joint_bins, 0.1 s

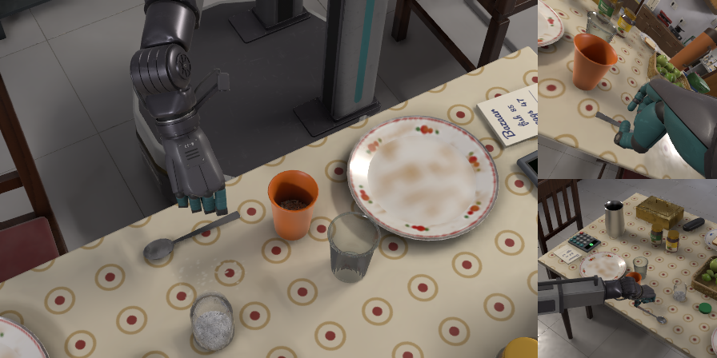R joints -55 82 134 24 -52 -39, 388 611 65, -4 0 -100, 10 100 0, 7, tips 17 28 103, 18 65 104, 7 36 86, -9 31 78, -18 32 70. Torso joints 613. Camera 671 1319 1243, -27 -49 -83, -88 48 0

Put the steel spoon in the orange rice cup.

128 123 130 131 133 123 22 128 128 128 127 129 129 128 128 128 128 128 128 128 128 128 128
